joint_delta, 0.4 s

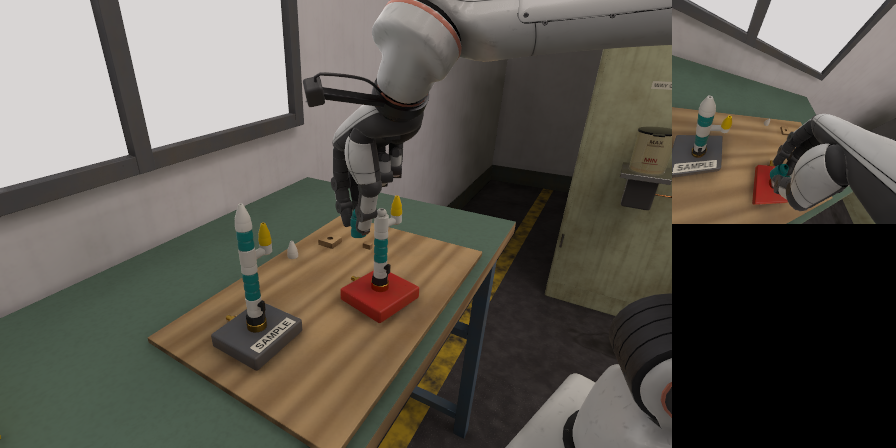R joints -33 -23 118 -54 79 41, 448 138 1027, -2 1 -100, 92 -39 -2, 11, tips 22 51 175, 34 86 178, 8 82 177, -14 61 79, -31 60 72. Torso joints 354. Camera 34 520 1290, 70 -57 -43, -64 -77 -2

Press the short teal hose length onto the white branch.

R655460481630424267489t503532486i496480492m500486494r500500500l501500500
